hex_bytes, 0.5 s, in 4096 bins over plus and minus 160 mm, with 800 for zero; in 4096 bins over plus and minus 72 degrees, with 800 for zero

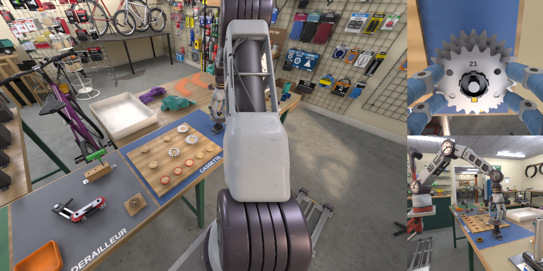R 90 502 761, 1 100 0, 72 0 69, 63, tips 18 -40 146, 18 40 147, -18 40 147, -18 -43 147. Base. Camera 631, 0 67 74, 100 0 0

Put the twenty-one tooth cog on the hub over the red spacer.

7FF7FE8868008008009CD800800800800800800800800800800800800800800800
